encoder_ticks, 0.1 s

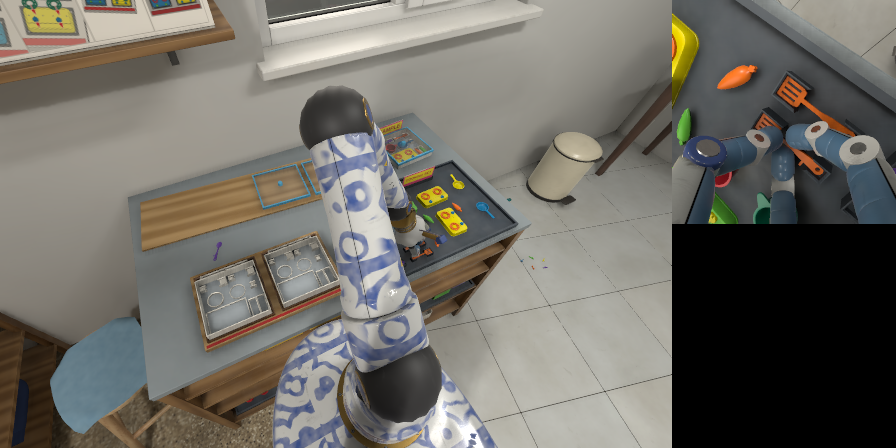R joints 5 47 -34 124 30 2 -147, 362 -314 25, 0 -44 -90, -2 90 -44, 6, tips 0 -10 146, 10 5 146, -10 5 146. Torso joints 515. Base. Camera 7 118 782, 55 -27 -79, -44 -90 0
2100,2588,1666,3462,2386,2068,375,6,0,-10,146,10,5,146,-10,5,146,515,0,0,2048

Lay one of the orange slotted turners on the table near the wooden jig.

2100,2587,1665,3462,2385,2069,375,0,0,-10,145,7,4,145,-7,4,145,515,0,0,2048
